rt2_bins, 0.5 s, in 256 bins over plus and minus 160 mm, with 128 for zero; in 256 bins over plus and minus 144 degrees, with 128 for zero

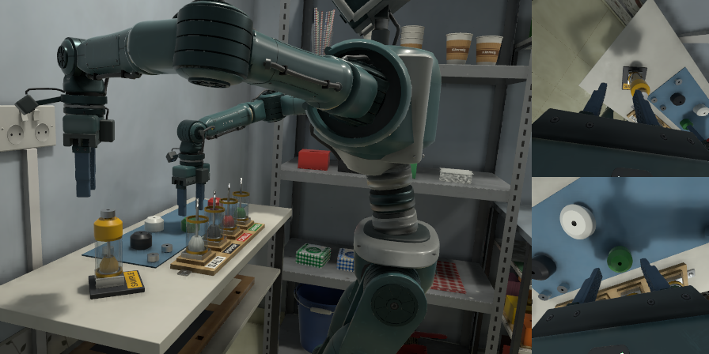R 490 -51 69, -1 0 -100, -16 -99 0, 68. L 468 387 212, 0 0 -100, 51 -86 0, 47. Base. Camera -21 978 369, 28 -94 -18, -96 -29 5

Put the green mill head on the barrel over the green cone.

0 128 129 109 128 128 128 96 128 128 128 128 128 128 146 128 128 128
